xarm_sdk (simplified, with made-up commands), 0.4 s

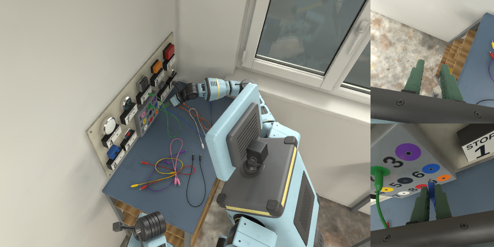R 714 -313 146, 72 27 -64, 2 -93 -37, 11. L 450 416 293, 41 9 -91, 18 -98 -1, 28. Base. Camera 177 586 1279, 25 -57 -78, -91 -42 1
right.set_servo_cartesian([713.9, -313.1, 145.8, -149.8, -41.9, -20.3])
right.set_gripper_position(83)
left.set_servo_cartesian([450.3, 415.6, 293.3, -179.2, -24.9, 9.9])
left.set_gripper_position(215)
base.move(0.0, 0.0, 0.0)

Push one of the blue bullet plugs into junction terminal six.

right.set_servo_cartesian([713.3, -313.3, 144.4, -149.9, -41.8, -20.3])
right.set_gripper_position(1)
left.set_servo_cartesian([450.2, 415.4, 293.2, -179.2, -24.9, 9.9])
